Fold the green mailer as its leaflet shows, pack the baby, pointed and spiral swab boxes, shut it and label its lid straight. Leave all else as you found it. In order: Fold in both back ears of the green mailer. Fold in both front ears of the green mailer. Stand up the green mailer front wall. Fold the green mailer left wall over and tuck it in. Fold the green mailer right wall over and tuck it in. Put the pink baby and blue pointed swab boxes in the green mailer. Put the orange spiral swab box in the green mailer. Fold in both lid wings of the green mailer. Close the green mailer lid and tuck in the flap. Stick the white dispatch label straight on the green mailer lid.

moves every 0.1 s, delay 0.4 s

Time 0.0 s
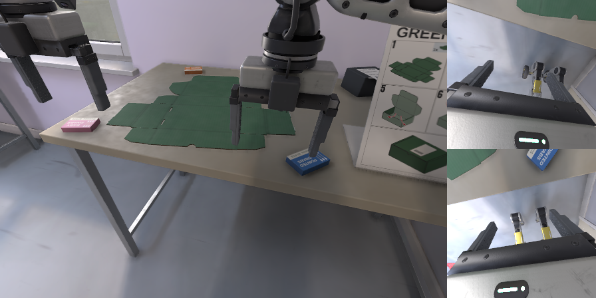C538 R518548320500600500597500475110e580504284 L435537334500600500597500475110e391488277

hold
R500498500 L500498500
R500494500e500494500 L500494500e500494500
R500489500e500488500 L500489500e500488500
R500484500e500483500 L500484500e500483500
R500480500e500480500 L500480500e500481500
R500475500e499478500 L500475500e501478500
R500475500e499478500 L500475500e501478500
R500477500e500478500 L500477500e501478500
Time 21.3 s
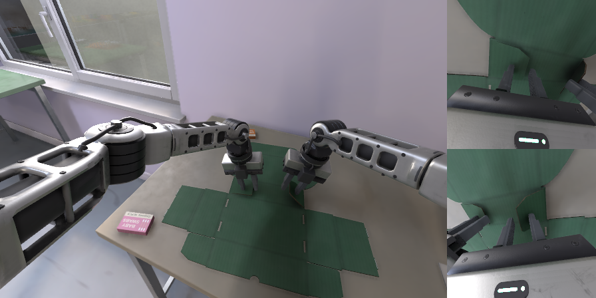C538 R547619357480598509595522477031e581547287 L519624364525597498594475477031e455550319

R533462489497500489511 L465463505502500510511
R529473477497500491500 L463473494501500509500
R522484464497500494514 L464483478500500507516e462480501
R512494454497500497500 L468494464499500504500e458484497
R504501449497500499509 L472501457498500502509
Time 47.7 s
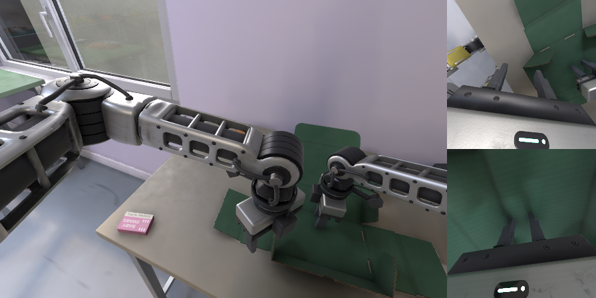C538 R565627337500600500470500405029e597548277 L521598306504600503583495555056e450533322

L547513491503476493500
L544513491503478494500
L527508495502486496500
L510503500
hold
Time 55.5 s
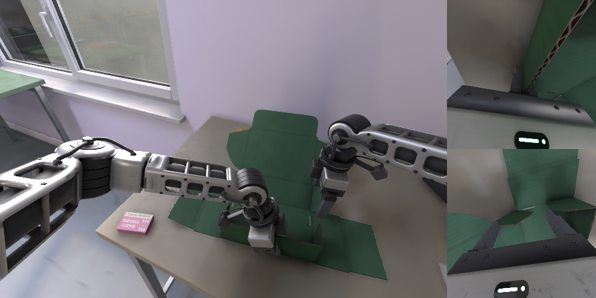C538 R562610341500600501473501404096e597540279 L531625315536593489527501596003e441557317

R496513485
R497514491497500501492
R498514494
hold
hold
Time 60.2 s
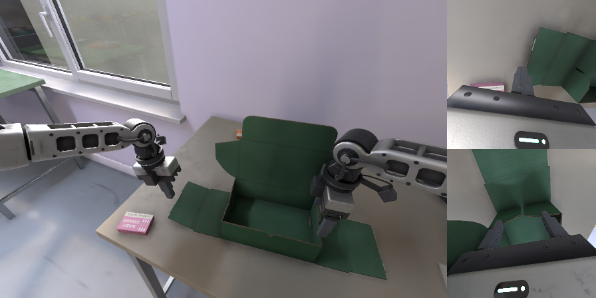C538 R558610328500600501473501404080e604540274 L460620352521598494594478474000e402542307

L512484498500500502500
L514484497501500503500
L516485497501500504500
L519488496501500505500
L521490495502500506500
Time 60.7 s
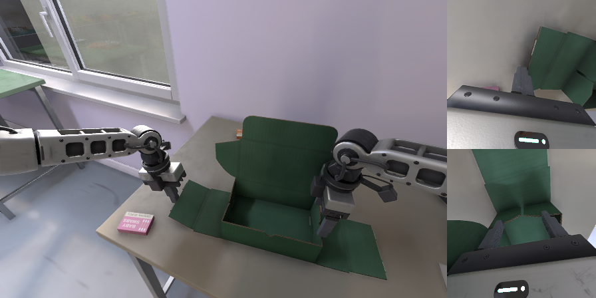C538 R558610328500600501473501404080e604540274 L464622351521598494594479474000e404544308

L523493494502500505500
L524495494501500504500
R500512499 L516498496
hold
hold
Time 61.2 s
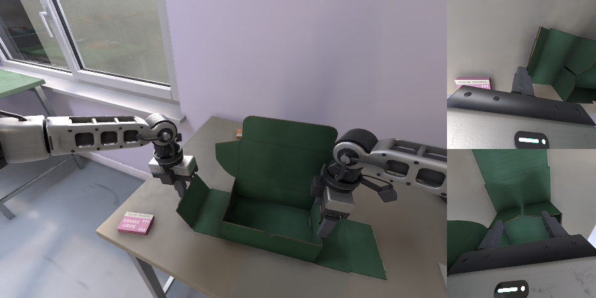C538 R558610328500600501473501404080e604540274 L471614349512599497596488473000e408540311

L504512500499500498500
L508519499498500496500
L513505497497500492500
L517486496497500487534
L518480496496500485500
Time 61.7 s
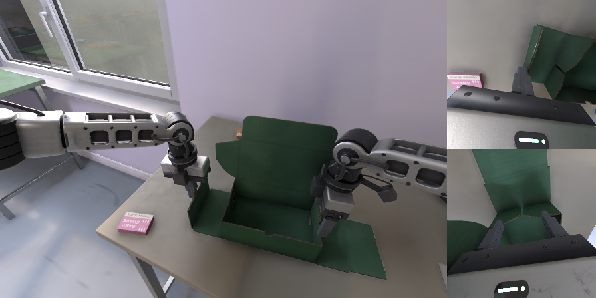C538 R558610328500600501473501404080e604540274 L477612347508600498596491473000e413540314

L517485496495500485540
L518492496497500489540e498501499
Re498501502 L520499495498500494500e506501503
L524501494
L525502494500500501483
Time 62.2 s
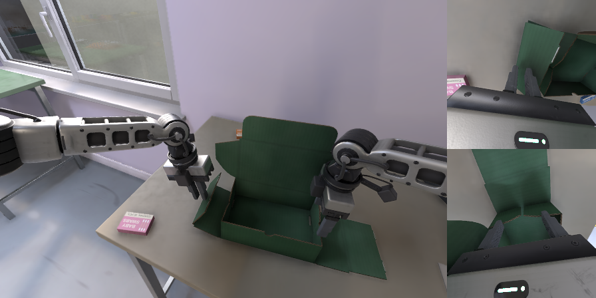C538 R558610328500600501473501404080e604540274 L484611346525596493593474474030e411542312

L525501494501500503500
L524501494502500504496
L522504495505499506500
L519507496509498509500
L512505498
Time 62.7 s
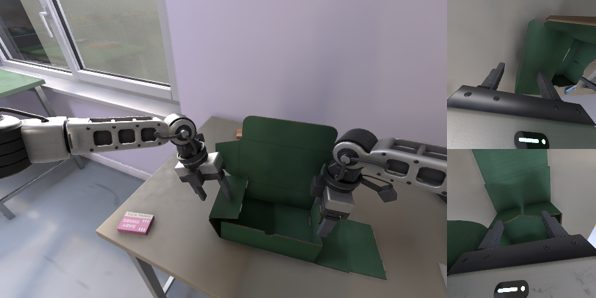C538 R558610328500600501473501404080e603539274 L495609342536593490590463475054e414543314

L504502500502500502500
hold
L500502501
L501503501501500501500
L502509500507499504500
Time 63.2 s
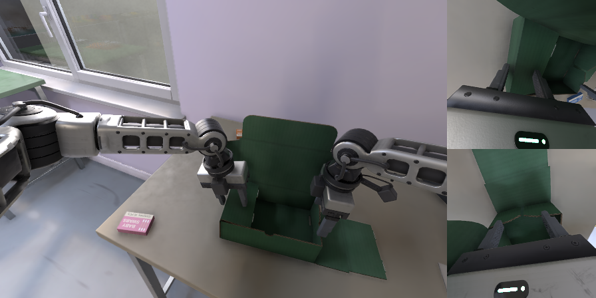C538 R558610328500600501473501404080e603539274 L506610339525597500593476474050e425542318

L503516500514498507493
L500521500519497508500
L499522501522498506483
L496523502523498503500
L497521500523499500494
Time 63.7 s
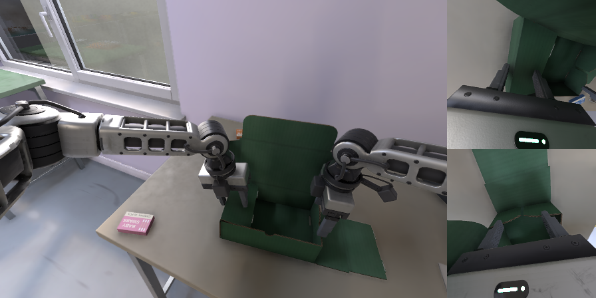C538 R558610328500600501473501404080e604539274 L506611339523597505594479473050e426541319

L497515502515500499500
L498513504505500499492
L498509506502500500500
L499509508
L499513508501500502500
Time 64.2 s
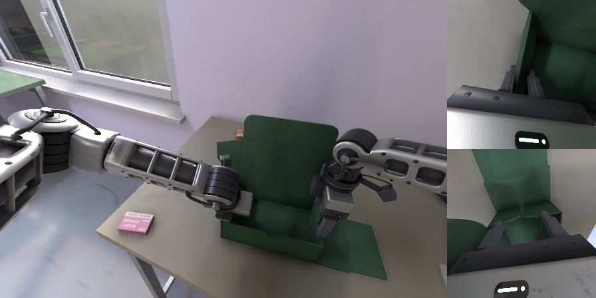C538 R558610328500600501473501404080e603539275 L504619341513588546596500473024e429545319

L498517507502499505500
L497519505502499507500
L497520504502499508500
L498519503501499506496
L499518503
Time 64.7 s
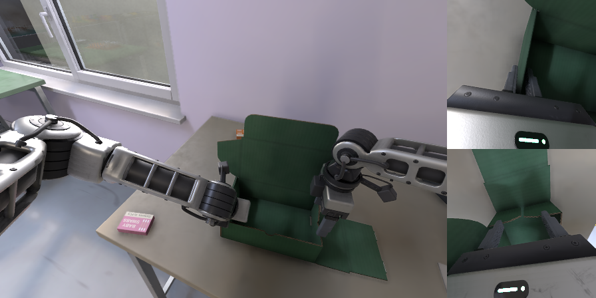C538 R558610328500600501472501404080e603539274 L503621342514585551596501472017e430547319

L501517503501500500510
hold
L500516504502500501490
hold
R501502502500500500500 L500502502500500500500
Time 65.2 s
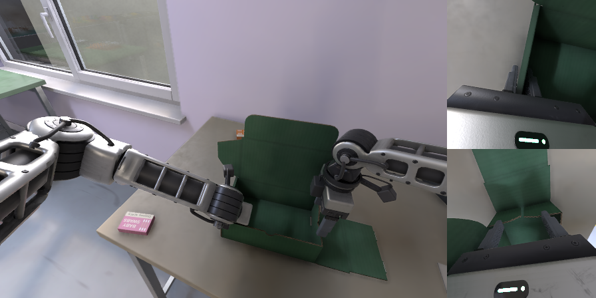C538 R558610329500600501472501404080e603539275 L502623343506585553596510473016e434548320

hold
R501503502500500500500 L500502503502500501500
hold
hold
R500506499 L499506502503499501500
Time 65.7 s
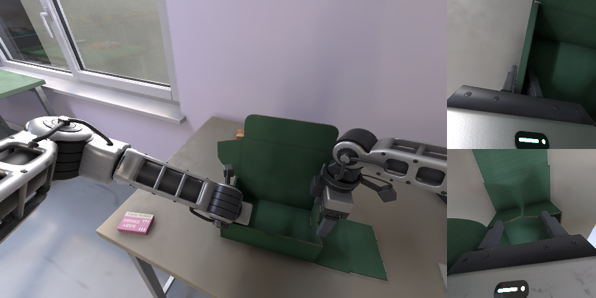C538 R558610328499600501472500404080e603539274 L502624342508586550596508472019e432547319

R500510498499499500500 L499510502504499501500
R499513497 L498513503505499502500
R499516497498499499500 L497517503505498502500
R499516496
hold
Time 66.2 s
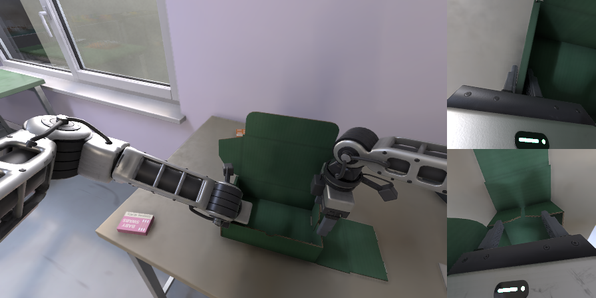C538 R558610328499600501472501404080e603539274 L503624342508586550596508472018e433547319

hold
L497517502503498503491
hold
hold
hold
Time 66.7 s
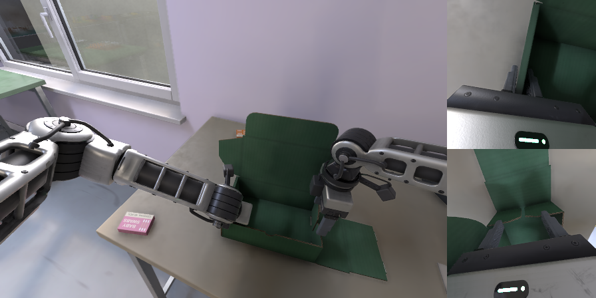C538 R558610329500600501473501404079e603539275 L503624343508585552596509472018e433548319

hold
L499518502503499502494
hold
L499518502504498504504
hold
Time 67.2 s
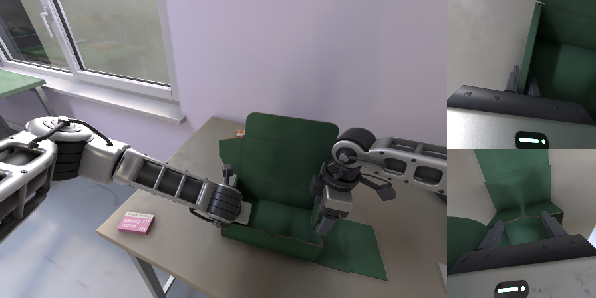C538 R558610329500600501473501404079e603539275 L502624343507585552596509473014e433548319

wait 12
L499514502504498504490
L499511502
hold
hold
hold
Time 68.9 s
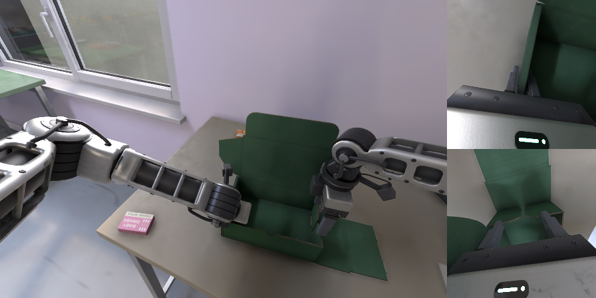C538 R558610329500600501473501404079e603539275 L503624343509585552596507472013e432548319

hold
hold
L498516502505498506510
L498521502505498506504
L498521502
hold
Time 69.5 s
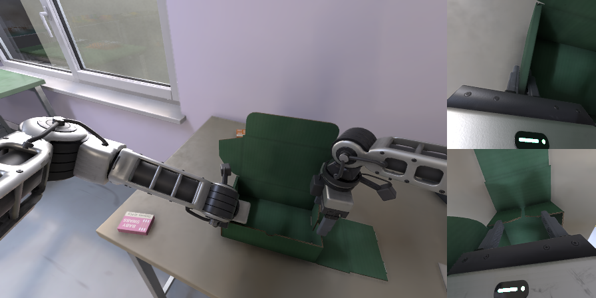C538 R558610329500600501473501404079e603539275 L503624343511585551596505471011e431548319

hold
hold
hold
L501509503503498501517
L502498505501499499519
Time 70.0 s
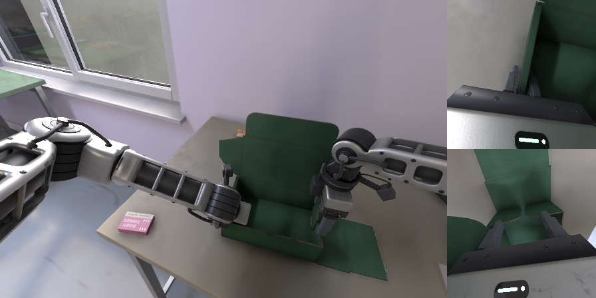C538 R558610329500600501473501404079e603539275 L502624343508585552595508471015e432548319

L503483505495499498500
R500514496 L503469503486498499508
R499504497 L505461499480498502500
R499492497499499500496 L509462497477499505521
R509485496500494500500 L524476492477500506500
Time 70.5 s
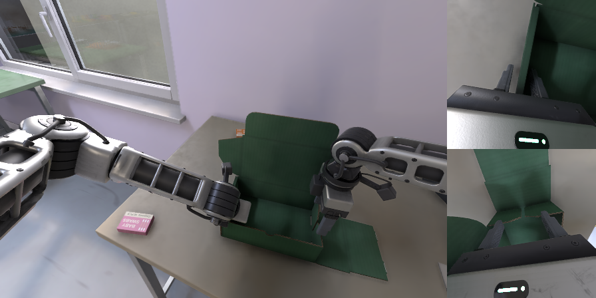C538 R558610329500600501473501404079e603539275 L502622343510586550595506471034e431547319

R520484494501488501488 L536494488479500506507
R524493492501479501500 L532519488485500505500
R522500493501472501488 L521538493491500503500
R520504493501469501500 L509546498
R520505492501469501487 L503544500
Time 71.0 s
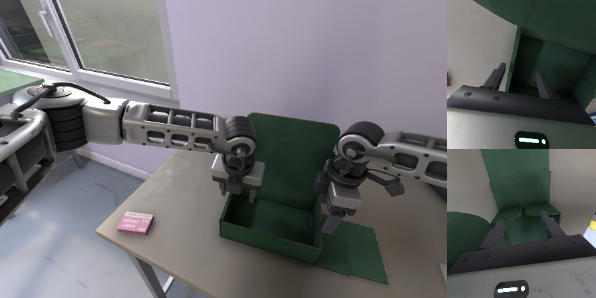C538 R560605326500600500479500402063e605537273 L510606341503599514596501471070e436536321

R521505492501469501500 L500536500
R520504492501469500488 L499527500
R520504492501469500500 L499515501
R521505493501468501488
R521506494501468501500
